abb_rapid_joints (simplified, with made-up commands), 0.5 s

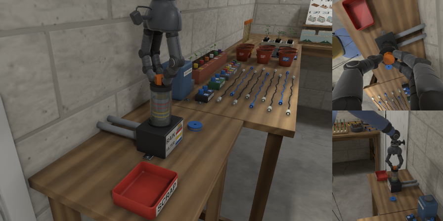R joints 151 -2 -146 107 -21 45 -154, 695 53 212, 1 0 -100, 99 -17 1, 22, tips 0 -22 176, 15 22 178, -15 22 178. Torso joints 514. Camera 272 492 398, 61 -67 -42, -73 -68 2
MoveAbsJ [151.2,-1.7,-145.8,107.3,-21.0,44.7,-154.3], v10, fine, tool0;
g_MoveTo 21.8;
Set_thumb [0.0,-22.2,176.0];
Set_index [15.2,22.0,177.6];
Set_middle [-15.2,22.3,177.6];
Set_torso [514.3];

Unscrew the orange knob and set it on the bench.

MoveAbsJ [144.4,5.5,-134.5,106.2,-39.2,42.0,-133.6], v100, fine, tool0;
g_MoveTo 28.9;
Set_thumb [0.0,-26.4,176.7];
Set_index [15.2,26.6,178.0];
Set_middle [-15.2,26.4,178.3];
